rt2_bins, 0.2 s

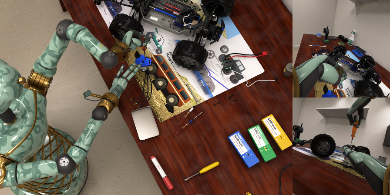R 334 321 775, -21 70 -69, 58 65 48, 25, tips 46 87 63, 22 120 81, 4 129 86. L 416 405 965, 72 41 -55, 58 -80 16, 0, tips 12 -35 103, 15 -41 103, 6 -39 51. Camera 682 -334 2443, -13 34 -93, 95 31 -2

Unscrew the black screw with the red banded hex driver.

0 128 128 128 128 128 128 182 128 128 128 128 128 128 128 128 128 129 127 128 128 128 99 255 128 132 132 127 124 131 128 128 128
